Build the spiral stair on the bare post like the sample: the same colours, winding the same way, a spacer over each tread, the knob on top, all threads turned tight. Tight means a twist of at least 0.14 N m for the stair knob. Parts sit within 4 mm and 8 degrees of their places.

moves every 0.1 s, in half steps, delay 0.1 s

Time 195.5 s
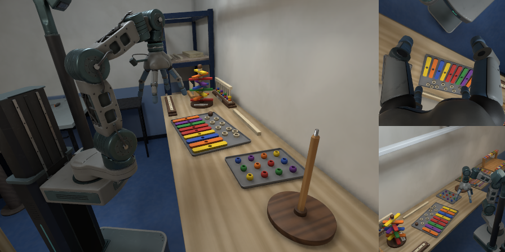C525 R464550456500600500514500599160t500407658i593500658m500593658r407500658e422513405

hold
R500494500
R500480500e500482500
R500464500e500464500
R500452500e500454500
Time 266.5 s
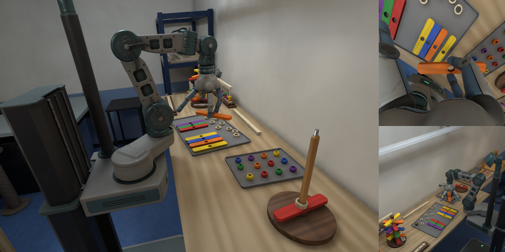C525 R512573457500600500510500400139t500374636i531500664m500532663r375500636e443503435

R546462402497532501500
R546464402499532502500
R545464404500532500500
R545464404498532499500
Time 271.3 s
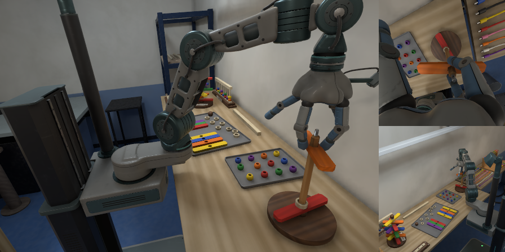C525 R566562363500600500416500446139t500374636i531500664m500532663r375500636e505508397

R502560501496500500500
R501540503486500502500
R502528505478500505500
R501522507472498507500
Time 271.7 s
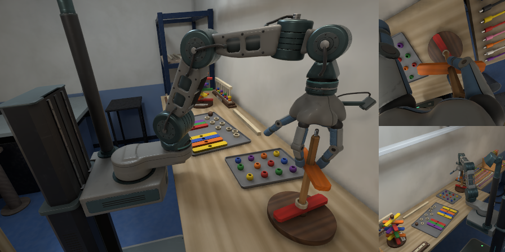C525 R567573363499600494416496447140t500374636i530500664m500532664r375500636e505507400

R500524504472498507500
R500522504471500506500
R499522506472500507500i491500498
R500528504478500505500
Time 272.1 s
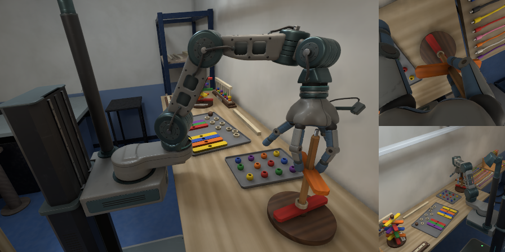C525 R567577363495597475416482448140t500374636i530500664m500532664r375500636e509508406

R501540503485500504500
R499558502
R500576500
R500584500
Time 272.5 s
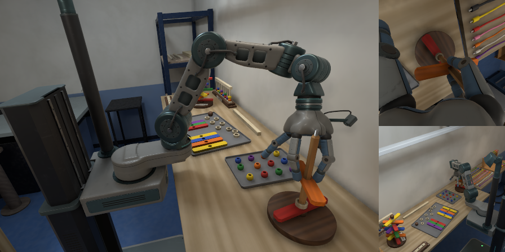C525 R567590363492594466417475450140t500374636i530500664m500532664r375500636e511509410

R499578502
R499556502
R499536502
R500516500
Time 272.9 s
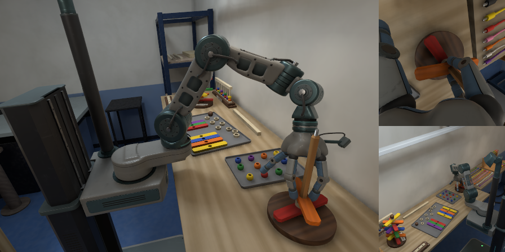C525 R567601363492594466417475450140t500374636i530500664m500532664r375500636e513511409

hold
hold
Ri505500499m500504499
hold
Rm500504499
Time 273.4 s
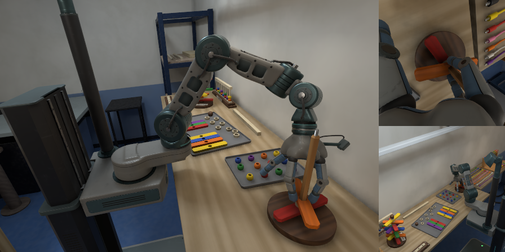C525 R567603363492594466417475450140t500374636i531500664m500533663r375500636e513511409

Ri504500499m500504499
R500500500i504500499m500504499
Ri504500499m500504499
Ri504500499m500504499
